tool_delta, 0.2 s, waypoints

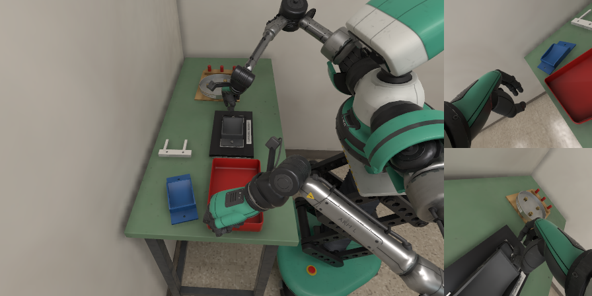R 15 625 847, 0 100 -1, -29 1 96, 5, tips 17 32 106, 18 62 108, 6 44 74, -10 41 66, -21 39 60. L 4 527 290, 0 100 0, 100 0 -8, 21, tips 15 -29 124, 24 -65 125, 6 -64 125, -10 -40 66, -22 -39 60. Base. Camera 695, -1 71 71, 100 2 0

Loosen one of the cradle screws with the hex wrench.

R507500500500500461501t500500500i499500500m500500500r500500500l500500500 L500500500500500500499t500500500i500501500m500500500r500500500l500500500 B500500500
